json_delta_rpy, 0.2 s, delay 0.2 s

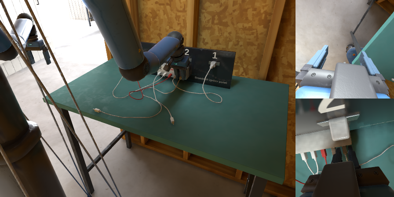R 574 -379 58, 33 -11 -94, -31 -95 0, 22. L 557 407 132, 0 0 -100, 0 -100 0, 94. Base. Camera -411 -448 546, 82 21 -53, 21 -98 -7

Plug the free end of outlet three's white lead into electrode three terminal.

{"right": {"position": {"x": -4.8, "y": 0.8, "z": 6.7}, "rotation": {"roll": 0.0, "pitch": 0.0, "yaw": -1.5}}}
